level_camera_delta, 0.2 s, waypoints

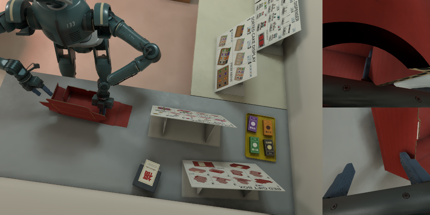R -551 1222 523, 40 88 -26, 88 -45 -17, 82. L -238 1293 428, -11 82 -56, 98 0 -19, 2. Base. Camera 1313, 7 93 35, 100 -8 0

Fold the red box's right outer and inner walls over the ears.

R520510493493502485500 L500507500500500500498 B500500500
